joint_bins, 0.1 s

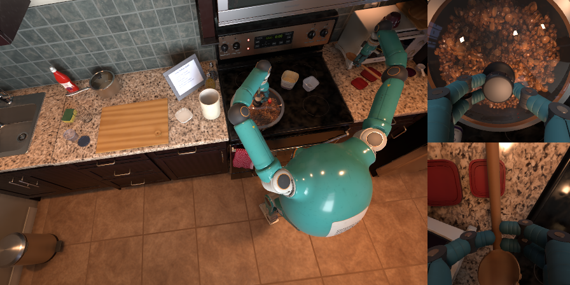R joints 124 78 -124 35 -55 93 53, 525 -608 125, -1 0 -100, -23 97 1, 4, tips 0 -13 130, 12 8 132, -12 8 131. L joints 136 44 -103 75 -56 83 104, 542 63 140, 0 -1 -100, 62 78 -1, 33, tips 0 26 145, 12 -24 146, -12 -24 146. Torso joints 437. Base. Camera -85 507 1124, 43 -9 -90, -37 -93 -8

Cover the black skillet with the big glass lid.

128 128 128 128 128 128 128 0 128 128 128 128 128 128 128 128 128 127 128 128 129 128 127 128 36 128 128 128 128 128 128 128 128 128 128 128 128 128
